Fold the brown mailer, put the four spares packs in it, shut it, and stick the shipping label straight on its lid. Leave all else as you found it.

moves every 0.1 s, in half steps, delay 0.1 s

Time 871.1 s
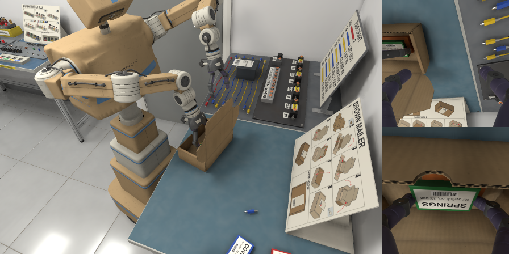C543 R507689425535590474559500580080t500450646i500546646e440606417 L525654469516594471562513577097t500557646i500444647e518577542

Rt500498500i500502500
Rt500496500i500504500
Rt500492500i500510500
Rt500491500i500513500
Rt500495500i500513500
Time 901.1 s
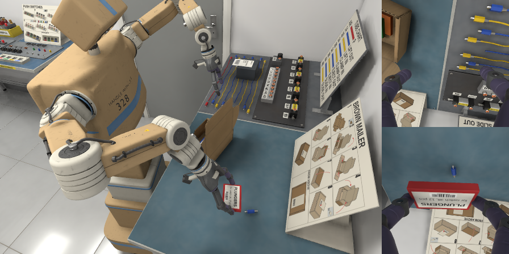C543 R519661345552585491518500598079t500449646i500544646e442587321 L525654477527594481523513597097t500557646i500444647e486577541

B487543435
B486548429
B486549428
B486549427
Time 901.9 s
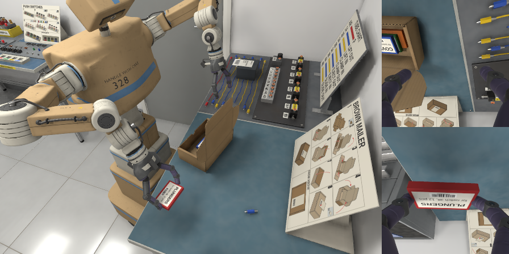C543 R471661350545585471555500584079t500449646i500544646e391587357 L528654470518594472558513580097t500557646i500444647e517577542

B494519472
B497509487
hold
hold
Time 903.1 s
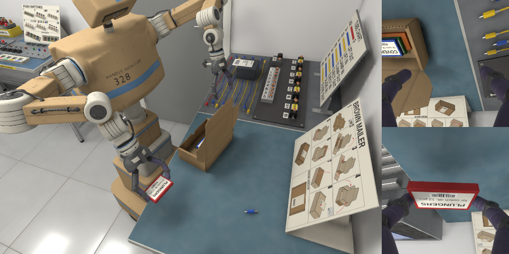C543 R465661358543585468560500580079t500449646i500544646e384587368 L528654468516594471564513576097t500557646i500444647e524577541

R538490597
R536494596e578474538
R536494596
R538492593
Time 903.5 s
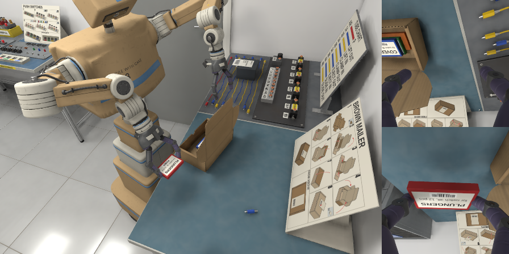C543 R474659378543584468560500580079t500449646i500544646e399581374 L528654468516594471564513576097t500557646i500444647e524577541

R542494591e578480559
R549498588e577476570
R555498582e573488572
R559500578e568504569
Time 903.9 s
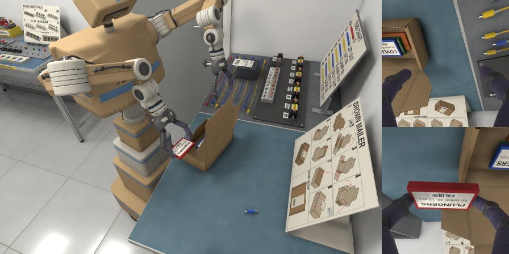C543 R484659397542585468560500580079t500449646i500544646e416576387 L528654468516594471564513576097t500557646i500444647e524577541

R561502576e564512571
R562502575e557514574
R561506572
R555524566
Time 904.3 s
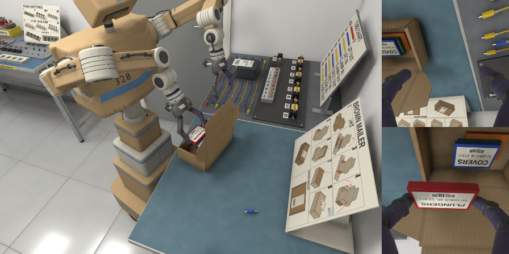C543 R498660414542585468561500580079t500449646i500544646e430578404 L529654468516594471564513576097t500557646i500444647e524577541

R546546558501498498500
R526570533
R508584510
R497572498
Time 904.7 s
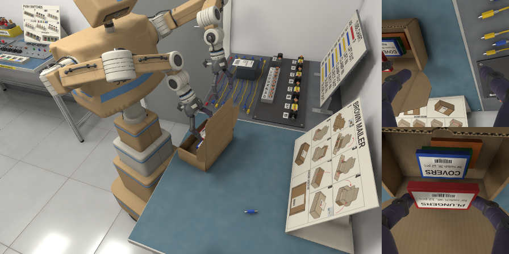C543 R507672424542585468560500580079t500449646i500544646e440587416 L529654468516594470564513576097t500557646i500444647e524577541

R495544497
R494526498
R496516500
R497508498
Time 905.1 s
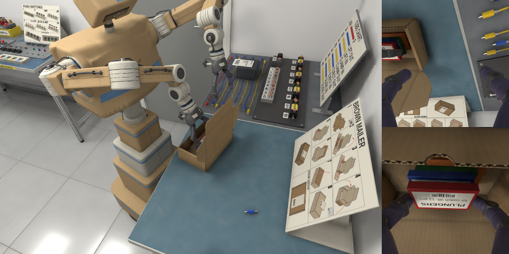C543 R507682424542585468560500580079t500449646i500544646e442595416 L528654468516594470564513576097t500557646i500444647e524577541

R497502498
hold
hold
Rt500508500i500487499 Lt500486500i500512500
Rt500499500i500499500
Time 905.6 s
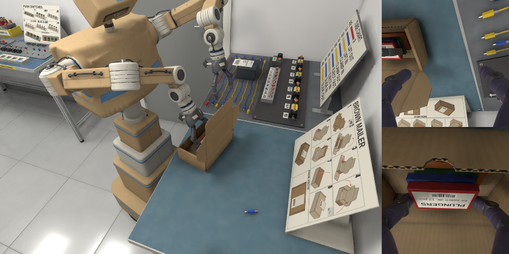C543 R507683424543585469560500580079t500449646i500544646e442596416 L529654468516594470564513576097t500557646i500444647e524577541

Rt500498500i500502500 Li500512500
Rt500496500i500504500 Li500512500
Rt500493500i500510500 Li500512500
Rt500496500 Lt500497500i500512500
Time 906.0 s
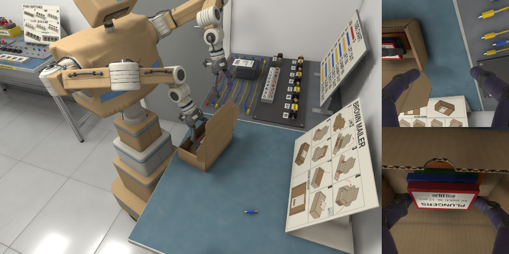C543 R507683424543585469560500580085t500446646i500547646e442596416 L529654468516594470564513576069t500543646i500458647e524577541

Rt500501500i500506500 Lt500491500i500512500
Ri500501500 Lt500488500i500511500
Lt500488500i500505500
Lt500496500
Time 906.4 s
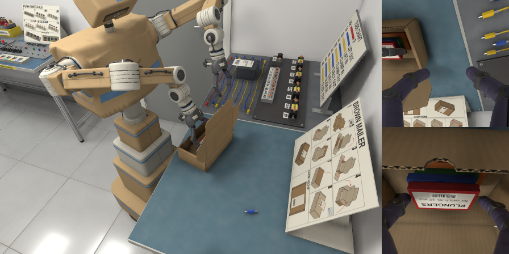C543 R507683424543585468560500580095t500444646i500555646e442596416 L529654468516594470564513576046t500535646i500472647e524577541

Lt500493498i500514496
Lt500496500i500502500
hold
Lt500495499i500506498
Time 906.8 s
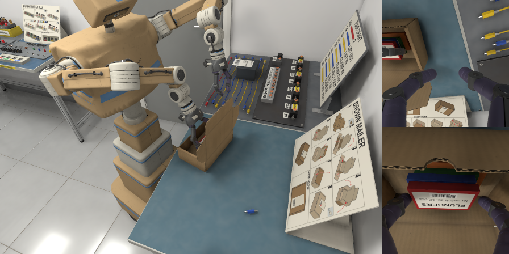C543 R507683424543585468560500580094t500444646i500555646e442596416 L529654468516594470564513576028t500526645i500481645e524577541

R497474501 L492492495499506497500t500499500i500498500
R497434501 L486484484496520491500t500500501i500497501
R489414495502506497500 L482478477497528486500
R478424491510518492500 L480476475495532485500
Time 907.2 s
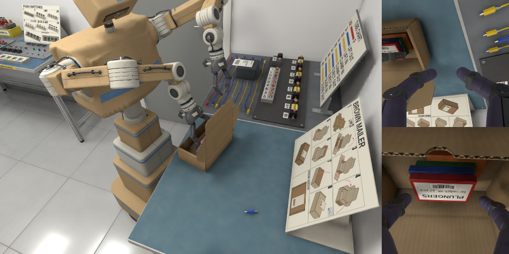C543 R507677424543585468560500580094t500444646i500555646e441592416 L528653467516593468569512572029t500524645i500479646e523577541

R474438486516526486500 L480476475495532485500
R472442485517526485500e473456471 L482476477495530485500
R472442485516526486500e471450479 L484478476497530486500
R469440485516528486500e467446484 L489478476496532488500
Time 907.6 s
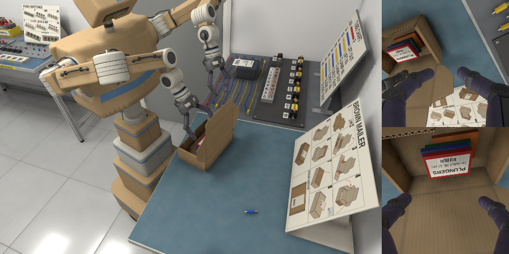C543 R502663421545584470571487569094t500444646i500555646e436582409 L524648461518591462584505553031t500524646i500477647e522574539

R472444485516528486500e466452483 L503480481496534491500
R475446484517526487500e467464477 L518484483496534495500
R482450484520524487500 L530490486497534498500
R492458483523522491500 L536492488497534498500
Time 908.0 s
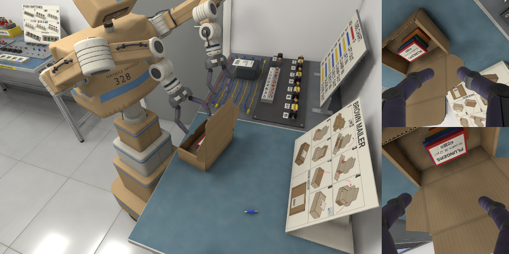C543 R497650418548582470581471551094t500444646i500555646e428572405 L525644457514588455595500531031t500524646i500477647e522575541

R499466483526522493500 L539490487496534500500
R503472483528520494500 L537490486497534501500
R506474483528518494500 L536492488498534499500
R505472482528518494500 L537492486498534499500
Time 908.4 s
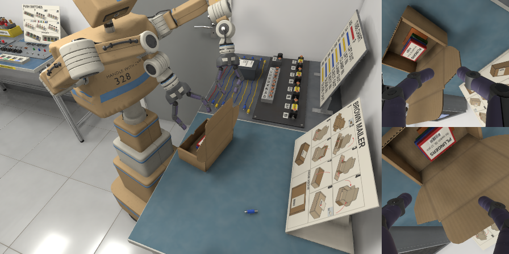C543 R497643415549584478585458530094t500444646i500555646e422571398 L534643454502587451600501505031t500524646i500477647e524578542

R506474483528518494500 L536490488498532499500
R506474483529518492500 L536490488498534499500
R506474483528518494500 L528492489498526499500
R506474483529518495500 L512494496498512499500
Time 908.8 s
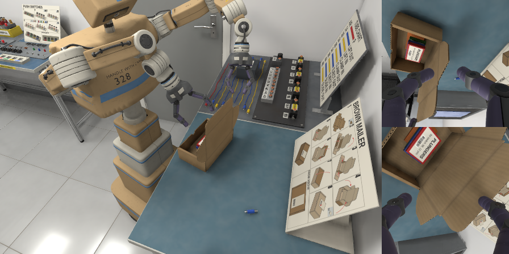C543 R499638411551585489586450508094t500444646i500555646e418572391 L542642451489587452598501479031t500524646i500477647e523578535

R506474483528520494500 L500496500
R505472484529520492500
R505474484529518492500
R506474483528518494500
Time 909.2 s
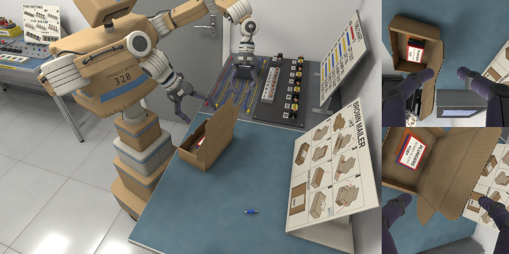C543 R501632408554584500583447484094t500444646i500555646e414574386 L544641450487587452597500474031t500524646i500477647e523578533

R509474482528518494500
R508474484529518492500
R505476484528518494500
R506474483528520494500
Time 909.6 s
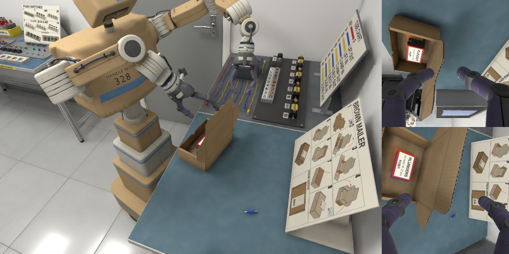C543 R504627404558581510577449462094t500444646i500555646e411577382 L544641450487587452597500474031t500524646i500477647e523578533

R505480489522514495500
R500490496511506498500
hold
hold
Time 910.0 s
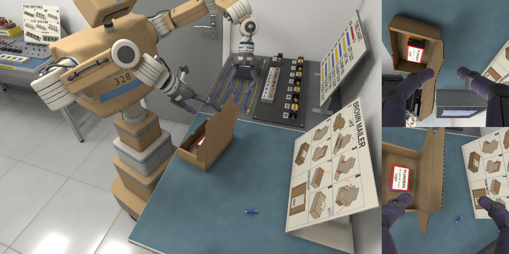C543 R505624401562577516571454447094t500444646i500555646e409580380 L544641450487587452597500474031t500524646i500477647e523578533

hold
hold
hold
R494498501 L496498500
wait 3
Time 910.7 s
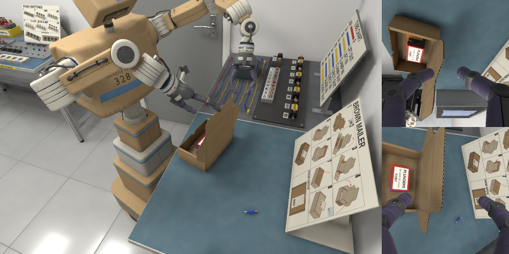C543 R505624401562577516571453447094t500444646i500555646e409580380 L544641450487587452597500474031t500524646i500477647e523578533

R505502503t500511500i500488500
R513506506
R517510506t500509500i500488500
R516512508t500505500i500488500
R511514505t500504500i500488500
